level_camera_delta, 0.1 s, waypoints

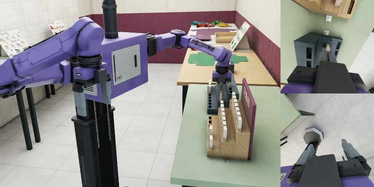R -149 318 786, 0 100 0, -58 0 -81, 94. L 408 539 1430, 0 100 0, -98 0 22, 11. Base. Camera 648, -1 34 94, 100 4 0

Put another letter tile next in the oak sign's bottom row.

R500500500 L500500500499500499489 B500500500
